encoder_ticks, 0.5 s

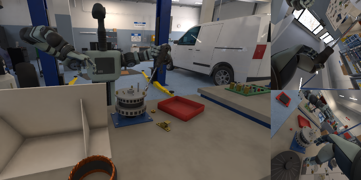R joints 147 48 49 107 25 -35 -72, 483 -123 243, 9 19 -98, 41 89 21, 57, tips 13 5 105, 20 75 106, 5 74 106, -8 34 55. L joints 135 64 38 109 -31 2 -147, 603 212 330, 100 -9 1, 9 91 -41, 26, tips 13 -18 104, 18 -57 105, 4 -57 105, -10 -57 102. Torso joints 620. Base. Camera 1184 -107 384, -90 30 -33, 31 95 1
3723,2596,2601,3265,2334,1654,1230,57,13,5,105,20,75,106,5,74,106,-8,34,55,3579,2773,2475,3293,1695,2076,372,26,13,-18,104,18,-57,105,4,-57,105,-10,-57,102,620,0,0,2048

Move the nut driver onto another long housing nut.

3724,2597,2601,3265,2334,1654,1230,57,13,5,105,20,75,106,5,74,106,-8,34,55,3583,2761,2473,3324,1711,2151,362,12,15,-51,91,17,-37,98,4,-48,102,-9,-51,100,620,0,0,2048
